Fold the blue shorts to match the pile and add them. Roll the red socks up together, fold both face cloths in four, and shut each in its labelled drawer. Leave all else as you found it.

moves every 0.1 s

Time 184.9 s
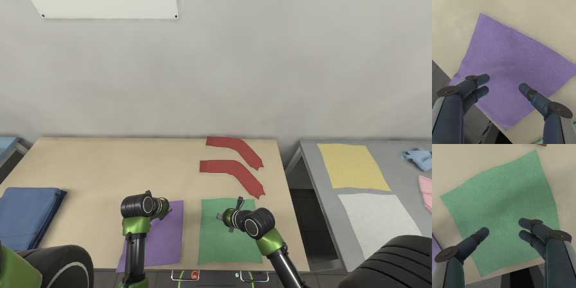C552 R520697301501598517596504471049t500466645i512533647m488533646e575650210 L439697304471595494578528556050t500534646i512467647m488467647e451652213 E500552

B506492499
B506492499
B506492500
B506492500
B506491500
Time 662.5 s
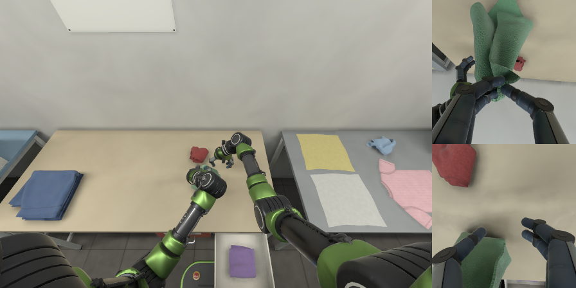C552 R510710379493600507600507504060t500461645i512538647m488538647e549642292 L487681354507574567400503507000t500503640i512493644m488490646e451657247 E500552

R500507490490501502500t500505500i500496500m500496500
R500510487486502503500t500502500i500498500m500498500
R500510486486502504500t500506499i500495499m500495499
R500509484488501503500t500502500i500498500m500497500
R500506483490500502500t500508499i500494499m500494499
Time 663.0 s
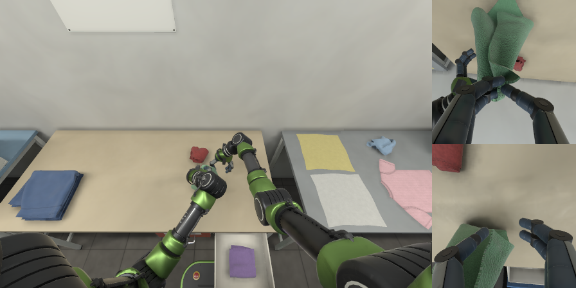C552 R510714374489599490599511500050t500466645i512533646m488533646e549639296 L487681354507574567400503507000t500503640i512493644m488490646e451657247 E500552

R500504482492500502500t500500501i500499500m500499500
R500503482493499501500m500501500
R499503482494499501500
R499503483494499501500i500501500
R499504483494499501500i500501500
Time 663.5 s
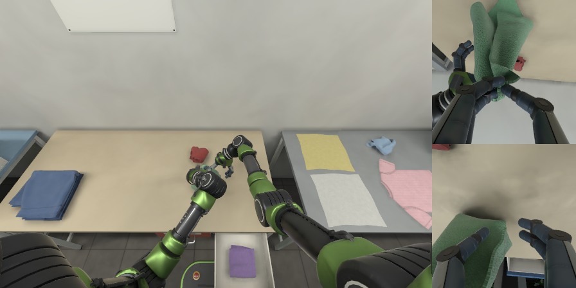C552 R510715367487597481599513500049t500466646i512532646m488533646e549640296 L487681354507574567400503507000t500503640i512493644m488490646e451657247 E500552

R499503484494499501500
R500502488
hold
R500500496499500500500
hold
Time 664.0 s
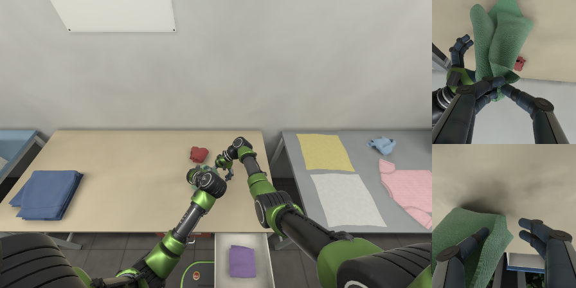C552 R510716364487596476599514500049t500466646i512533646m488533646e549640295 L487681354507574567400503507000t500503640i512493644m488490646e451657247 E500552

hold
hold
hold
hold
hold
